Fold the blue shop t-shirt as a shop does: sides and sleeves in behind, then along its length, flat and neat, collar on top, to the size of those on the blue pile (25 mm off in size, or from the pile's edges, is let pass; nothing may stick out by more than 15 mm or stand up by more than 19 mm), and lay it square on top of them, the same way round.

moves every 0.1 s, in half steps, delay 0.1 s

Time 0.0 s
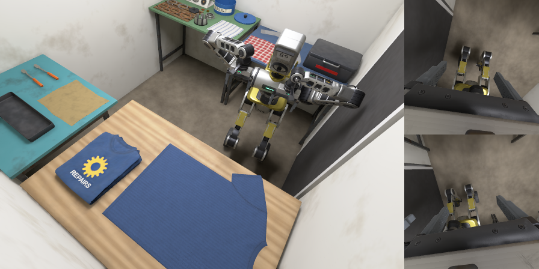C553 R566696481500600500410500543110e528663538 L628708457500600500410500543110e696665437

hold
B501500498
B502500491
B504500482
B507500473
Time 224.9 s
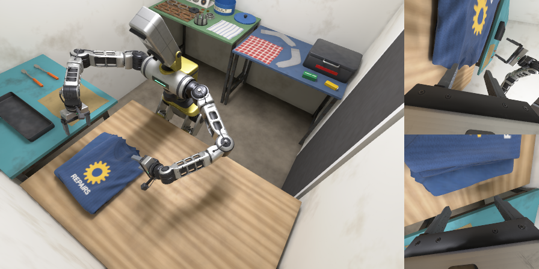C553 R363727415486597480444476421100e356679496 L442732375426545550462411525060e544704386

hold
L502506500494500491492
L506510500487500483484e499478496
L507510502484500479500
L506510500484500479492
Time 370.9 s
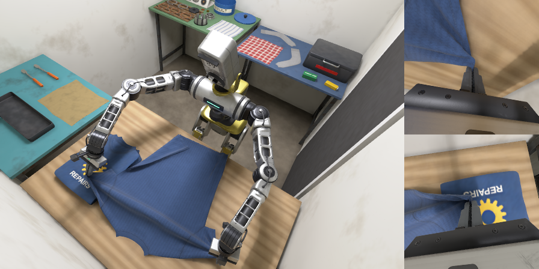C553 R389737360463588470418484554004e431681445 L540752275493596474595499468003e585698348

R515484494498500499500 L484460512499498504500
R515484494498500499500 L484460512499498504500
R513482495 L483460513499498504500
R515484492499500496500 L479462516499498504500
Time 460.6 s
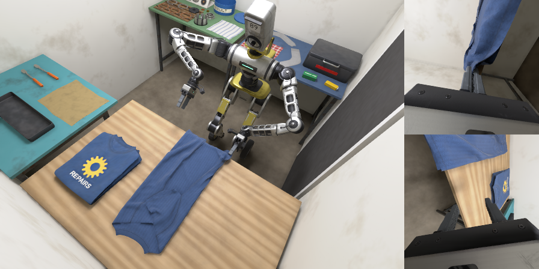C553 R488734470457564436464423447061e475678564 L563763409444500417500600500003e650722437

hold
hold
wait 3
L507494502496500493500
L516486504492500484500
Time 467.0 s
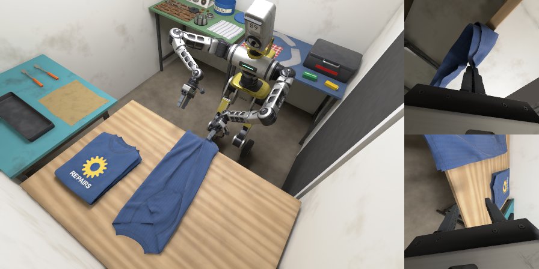C553 R488734470457564436464423447061e475678564 L531758432445509417538414466003e607711441

hold
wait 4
L500496502498500500510
L499494504498500500517
L499494504
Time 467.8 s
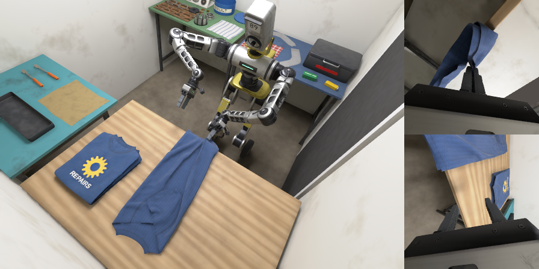C553 R488734470457564436464423447061e475678564 L531758432445508417538414466017e607711442

L499494504500500498500
L502496508
L507500513500500500505
L515502517503500505500
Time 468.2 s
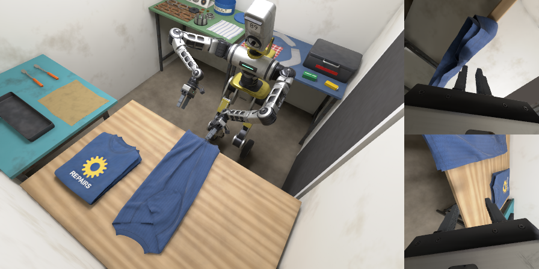C553 R488734470457564436464423447061e475678564 L531757433445509417537414466025e607710442

L522502521507500511500
L525500525508498515500e516524498
L525500525508498515505e524536498
L523500525507498513500e527542501
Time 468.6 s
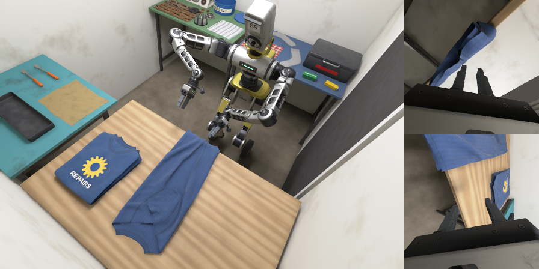C553 R488734470457564436464423447061e475678564 L535757438445508417545419463030e609713441

R500500500 L524500523508498515504e530540503
R504506501497500503500 L520502514512498522500
R510512500493500506500 L513504503517498527503
R512514499493500506500 L510502500519498528500
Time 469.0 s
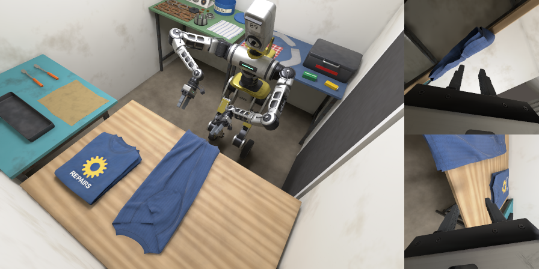C553 R489735470456562435466421449061e475679563 L540758442445507417558431456037e616722442

R512512499493500506503 L512502497520498530503
R512512499491500506500 L512502499520500530500
R512514499491500506500 L512502497519498528504
R512512499491500506500 L510502498519498528500
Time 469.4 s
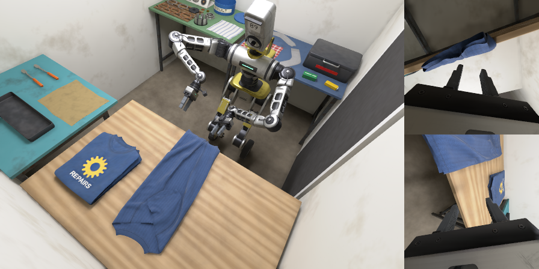C553 R492738470454556431469417453064e475681561 L542758442444506417570450449044e620725442

R512512499491500506500 L510502498518498531503
R512514499491500506500 L512502499520498530500
R513514501493500506503 L512502499520498530503
R513512501493500506500 L512502499520498530500
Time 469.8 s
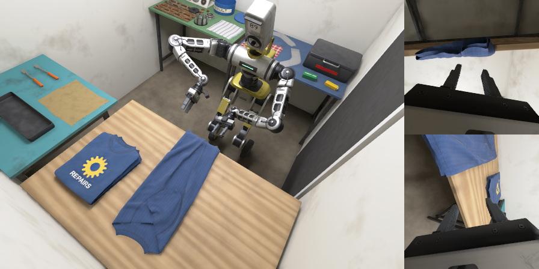C553 R494741470451550428473413459065e475685558 L545758442444505417580475445050e624728442

R512512499491500506500 L510502498519498528504
R512514499491500506500 L512504497519498528500
R510514500491500506500 L512502499520498530503e516510500
R512512499493500504500 L512502499520498530500
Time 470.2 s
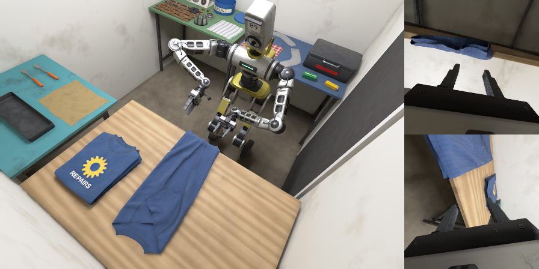C553 R497744470449542425477409465067e475690554 L548759441445505417583506445057e630732443

R512512499493500504503 L510500498517498529503
R512512499491500506500 L510502498519498528500
R510514500491500506500 L512504499520498530503
R512516497491500506500 L509504496520498530500
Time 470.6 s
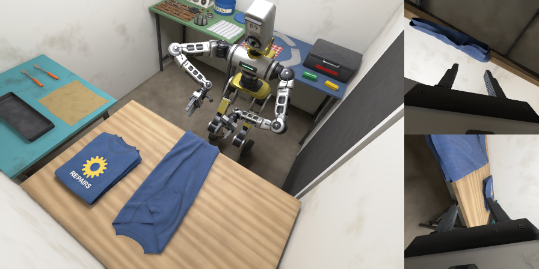C553 R499746470448536423480407470070e476694551 L550759441445504417581529448063e633734444

R515516494491500506503 L505506497519500528503
R515516492493500506500 L505506495519500528500
R515516492493500506500 L507506494520500530503e513504503
R515516492491500506500e510534481 L505508495520500530500
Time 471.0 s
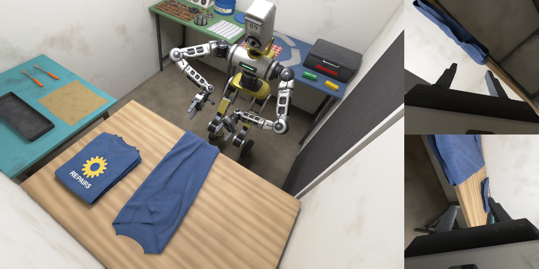C553 R502749469446529421484404476073e477699546 L551760440445503417571553454069e637737445

R515518492491500506500e509540487 L505508495519500528503
R515518494491498506500e510536489 L505506495519498528500
R515516494491500506503e509532487 L505506495520498530503
R515516492493500506500e512536489 L505506495520500530500
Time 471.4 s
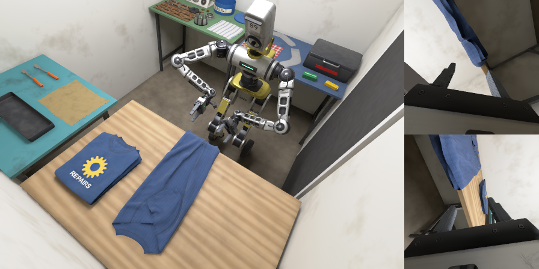C553 R506753467446521419489402482073e479707543 L552762439445502417557574464075e639738446

R515516492493500506500e513538493 L505506495519500528500
R513516493491500506500e513534493 L505506497519500528500
R515516492491500506500e515534492 L505506497520500530505
R515518494491500506500e515536494 L505506495520498530500
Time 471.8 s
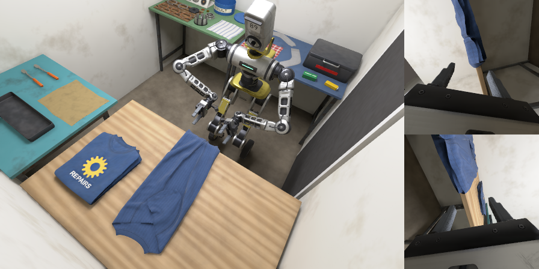C553 R509757466445513418493401489076e482714540 L553763438444502417538589476080e642740448

R515518494491500504503e515534494 L505508495519498528503
R515516492491500504500e515532494 L505506495519500528500
R515516492491500506500e516532496 L505506495520500530503
R515516492493500506500e518532498 L505506495520500530500
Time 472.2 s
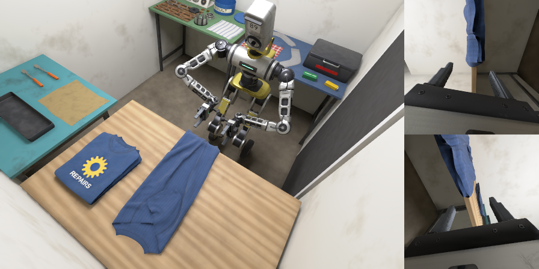C553 R512761464444505417498400496079e487724539 L555765437444501417514599492086e645742450

R515516494493500506500e518530498 L505506495519500526500
L503504497512500516500
R502504500 L502502500503500505500
hold
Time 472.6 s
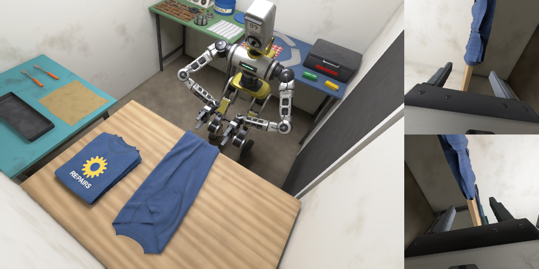C553 R514763463444500417500400499079e489728538 L555766436444501417500600500086e647743451

hold
R490500486 L487504483
R479502472498498500500 L477510467
R475504467 L472510462
R476502469 L474510463
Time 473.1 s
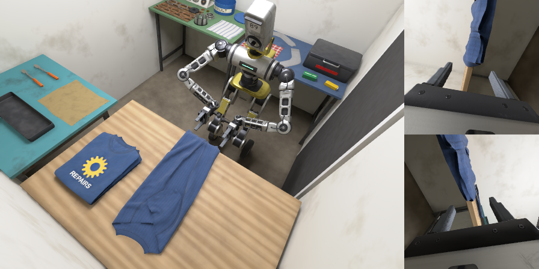C553 R512763460445500417500400500079e489727538 L553767432444500417501600500086e646742450

R479500472 L475506465500500500500
R481500474 L475502465
R484500475 L475500467
R484500475e501492487 L477500467500500500500
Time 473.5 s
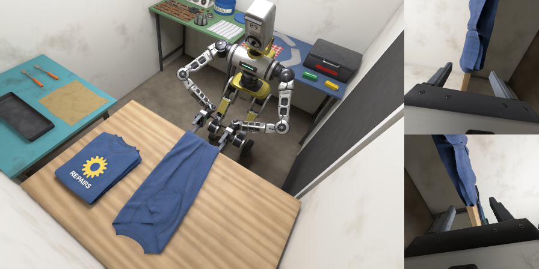C553 R508764454445500417500400500079e489726537 L548768424445500417500600500086e642742449

R482502476e501492487 L477500467
R482502478500500500497e501494489 L478498468500500500497
R487500483 L485494483
R492500485 L497490497500500500495
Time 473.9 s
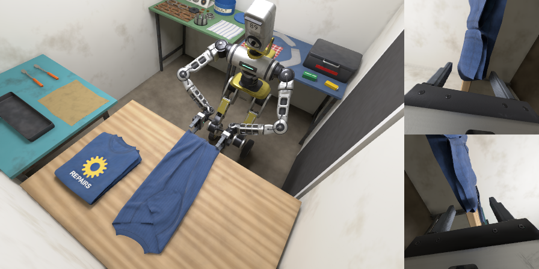C553 R504764448445499417500400501076e489725535 L543768417445500417500600500084e638740448

R491498488 L502486501
R492500492500500500496 L502486501
R497498497 L503490505e500492494
R502496501 L506492509500500500495
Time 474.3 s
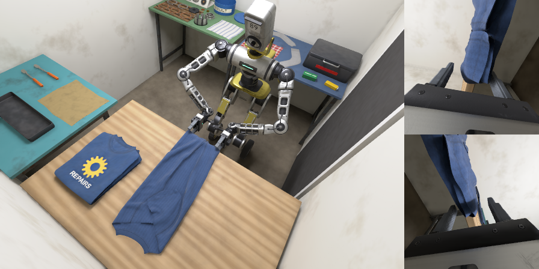C553 R502764445445499417500400501072e490724534 L543765417445500417500600500079e639739447

R503494503 L507494513
R501494504500500500496 L509496512500500500496
R503494503 L509494510
R503496505 L506494507
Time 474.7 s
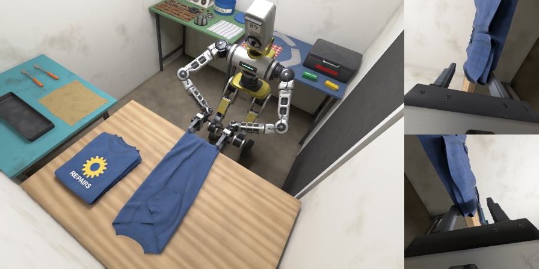C553 R503763446445499417500400501068e489724534 L544764419445500417500600500070e640739447

R503496505 L504494507
R503496503500500500493 L506494509500500500493
R502496501 L506494509
R500494500500500500495 L503492505500500500494
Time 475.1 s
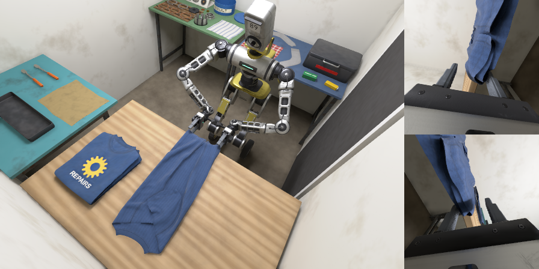C553 R503762447445499417500400500061e489724534 L545763421445500417500600500063e641739447

R500494500 L503492505
R500494500500500500495 L503492505500500500495
R500494500 L503492503
R498494500500500500495 L502492501500500500493
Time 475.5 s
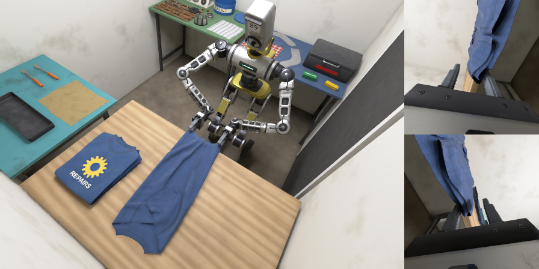C553 R503761447445500417500400500051e489723535 L546761422444500417500600500052e642739447

R498494500 L500492502
R500494500 L500492502
hold
R500498500
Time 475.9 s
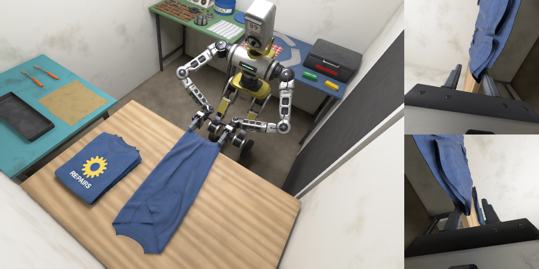C553 R503759447445500416500400500046e488722535 L546759423444500417500600500045e643738446

L500500500
hold
R500500500500500500497 L500500500500500500497
R500494500 L500498500
R500488498 L500494500500500502500
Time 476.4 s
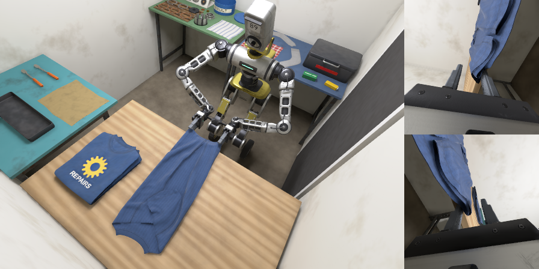C553 R503759447445500417500400500043e488722535 L546759423444500417500600500042e643738446

R500486498500502500500 L500492500
R500488500502502500494 L500494500500500500494
R499494496
R496500493500500500497
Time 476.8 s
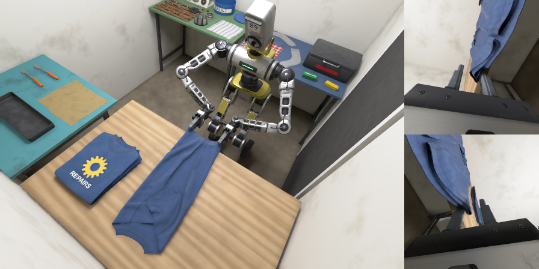C553 R503756447444500417500400499037e487721535 L546758423444500417500600500036e643738446

R496502493
R497504495500500498489 L500502502500500500486
R497506497 L500504502
R500510498500500500489 L500508500500500500490
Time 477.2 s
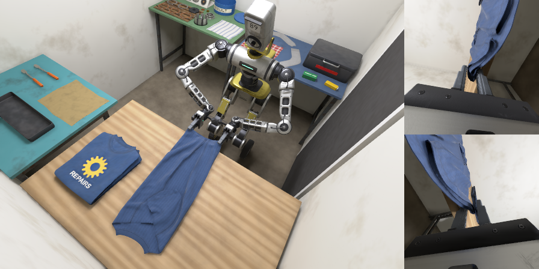C553 R502757445444501417499400500023e488721535 L546758423445500417500600500023e643738446

R500512500 L500510500
R500512500500500500494 L500510500500500502494
R500510500500500500494e503500495 L500510500500500500494
R500510500e502500493 L500510500
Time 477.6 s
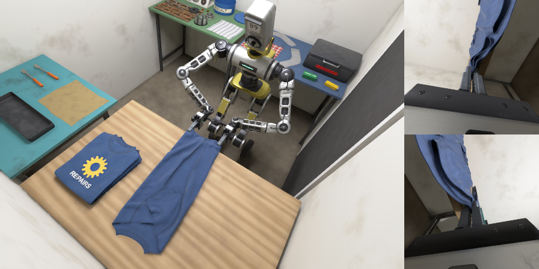C553 R502759445444500417500400500005e488722534 L547760423445500417499600500005e643739447

R500506500 L500506500500500500500
hold
hold
R500500500
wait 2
R501492504502496500500 L503490503501496498500
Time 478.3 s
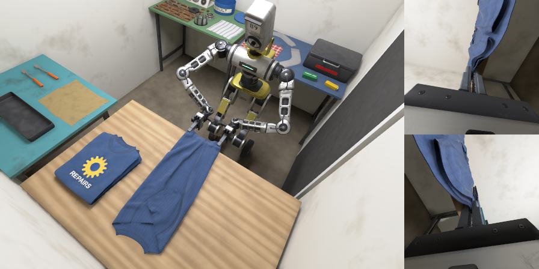C553 R502760445444500417500400500005e489722534 L546761423445500417499600500005e642739447

R504482509503494497500 L504480509505492497500
R505478511505492497500 L505474511505492497500e493492496
R504478509505492497500 L506474509505492497500
R502478510505492497500 L506474509505492497500
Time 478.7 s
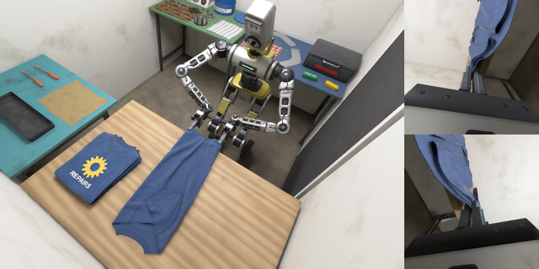C553 R503757447448503415498400497005e486719536 L547757424448503415501600503005e642739447

R505476511505492497500 L507474511505492497500
R507470511505496497500 L505466511505496495500
R507462511507498496500 L505460513507500494500
R507458513509500496500 L509458512509500496500
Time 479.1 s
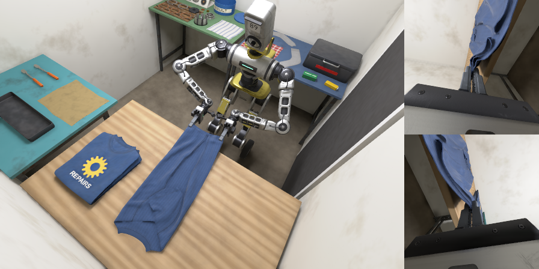C553 R504752449452508413496400493005e482715540 L548751426452508412504600507005e640738446

R505456513509500496500e486462510 L509456510509500496500
R507456513509500494500 L507456511509498494500
R507456513511500493500 L507456511509498494500e488480486
R505456513511500493500 L505456513509500496500
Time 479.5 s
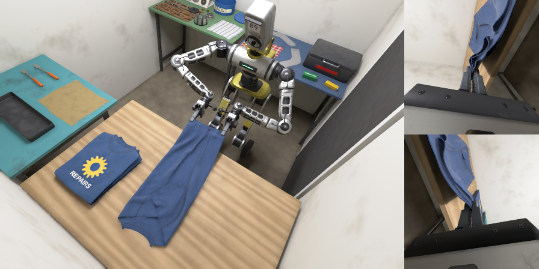C553 R506742452453516413492401486005e480707543 L550742429453516413508599514005e640735444

R505458511509500496500 L507456511511500495500
R507458511509500496500 L507456511511500493500
R505456511509502494500 L507456511509500494500
R504458509509502494500 L505456511509500494500
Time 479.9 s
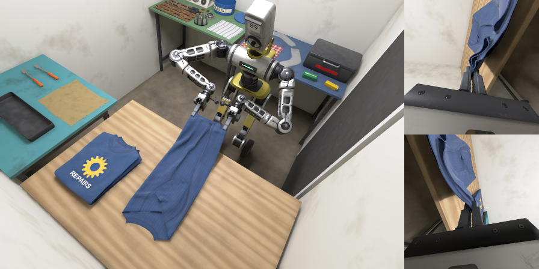C553 R507732455454526415488403477005e477699545 L552731432454526415513597523005e637730441

R504458507511500493500 L502458510511500493500
R502458508511500493500e496460507 L502458508511500495500
R502458508511500495500 L502458508511500495500
R502458508511500495500 L502458508511500493500
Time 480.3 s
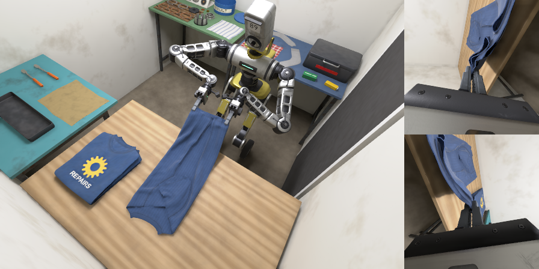C553 R508723457455534418483406470005e477691547 L552722434455535418517594530005e632726440

R502458508511500493500 L501458506509498494500
R502458508509500494500 L502458508509500494500e471466491
R502458508509500494500 L502458508511500493500e481426474
R502458508511500493500 L501456506511500495500e492396467
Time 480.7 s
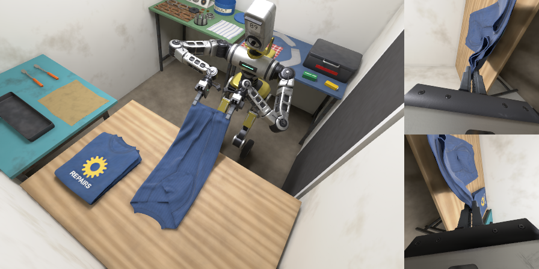C553 R508714459457543421479410463005e477685549 L553713436457543421521590537005e626717436

R502458508511500493500 L503456505511498495500e498398474
R502458508511500495500 L504458507511500493500e497412486
R502462508511500495500 L502462508511500493500e496430493
R501476504 L501476504e499462496
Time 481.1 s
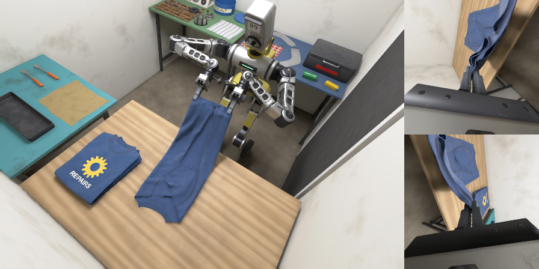C553 R508705460458550424476413456005e477679550 L553704437459550424524587544005e626701433

R500492502
L500500500502500500500
hold
hold
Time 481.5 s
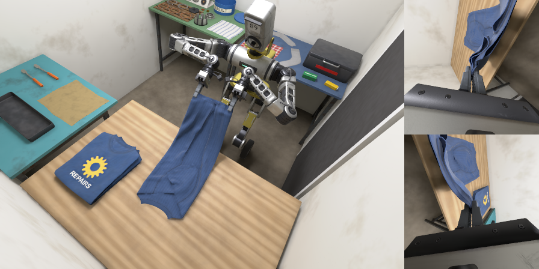C553 R509702461459553425475415454005e477678550 L553701437460553425525585547005e625696432

hold
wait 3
B498500500
B488500500
B473500500
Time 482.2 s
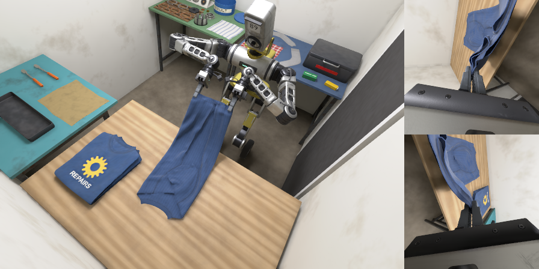C553 R509703462459553426475415454005e478678552 L554702439460554426526584547005e626696434

B458500500
B449500500
B445500500
B447500500
